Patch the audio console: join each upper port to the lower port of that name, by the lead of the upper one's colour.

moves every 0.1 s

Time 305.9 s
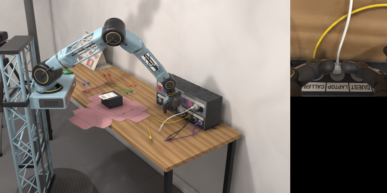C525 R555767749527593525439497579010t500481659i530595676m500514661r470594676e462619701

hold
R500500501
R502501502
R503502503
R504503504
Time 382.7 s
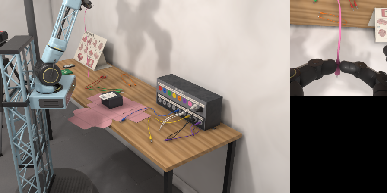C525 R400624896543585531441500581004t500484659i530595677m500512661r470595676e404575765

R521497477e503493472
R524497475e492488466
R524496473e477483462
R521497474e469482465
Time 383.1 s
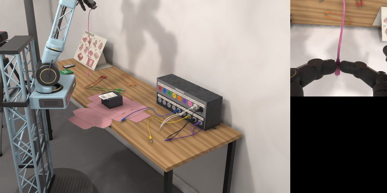C525 R410623885543585531441500581004t500484659i530595677m500512661r470595676e401570752

R520498478e468485471
R519498481e476490476
R518498481e484493479
R517497481e483494481
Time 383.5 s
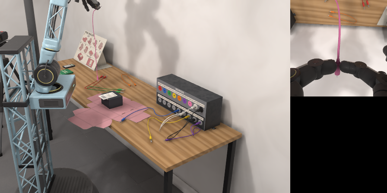C525 R417622877543585531441500581004t500484659i530595677m500512661r470595676e391565741

R517498482e485495483
R515498483e492497483
R516498482
R518498481
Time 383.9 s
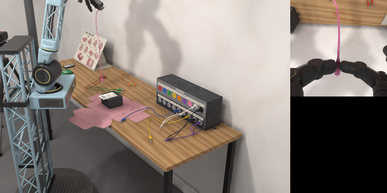C525 R424622870543585531441500581004t500484659i530595677m500512661r470595676e387564734

R520498479
R522498476
R525497473
R529496468
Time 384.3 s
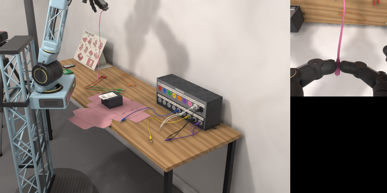C525 R432621862543585531441500581004t500484658i530595677m500512661r470595676e394566725

R534497462
R537498457
R537498455
R534499456
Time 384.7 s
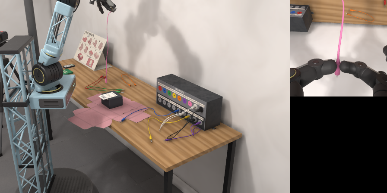C525 R448619843543585532441500581004t500484658i530595677m500512661r470595676e406571709

R533500456
R532502454
R531503453
R530504452
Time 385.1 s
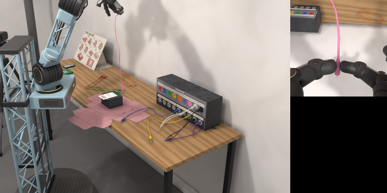C525 R461620824543584532441500581004t500484658i530595677m500512661r470595676e413579692

R528504453
R527506452
R526507451
R525508450
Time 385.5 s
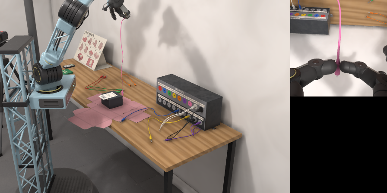C525 R471622806543585532441500581004t500484658i530595677m500512661r470595676e416588675

R523508449
R522509448
R521511448e499528462
R521511448
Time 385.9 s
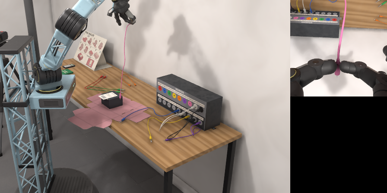C525 R481626785543584532441500581004t500484658i530595677m500512661r470595676e416599658

R522510449
R521510449
R521510449
R520510451e494527473
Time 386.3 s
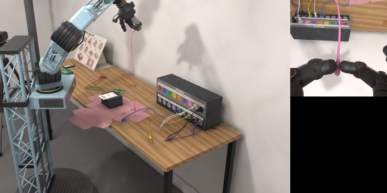C525 R490631764543584532441500581004t500484658i530595677m500512661r470595676e413610644

R519509455e495525476
R517508459
R515507463
R513506466
